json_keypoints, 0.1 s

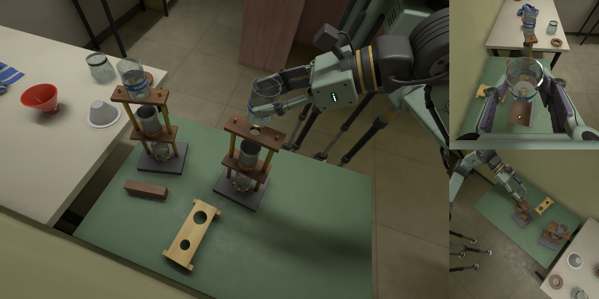R 627 -379 1182, 0 -80 -60, -100 -1 1, 53. Base. Camera 948 -372 1476, -53 -14 -84, -30 95 4
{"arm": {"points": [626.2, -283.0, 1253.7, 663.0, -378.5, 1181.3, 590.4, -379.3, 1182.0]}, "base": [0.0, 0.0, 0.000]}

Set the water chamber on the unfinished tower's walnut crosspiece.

{"arm": {"points": [625.9, -282.6, 1232.2, 658.3, -378.1, 1159.6, 594.3, -378.8, 1160.3]}}
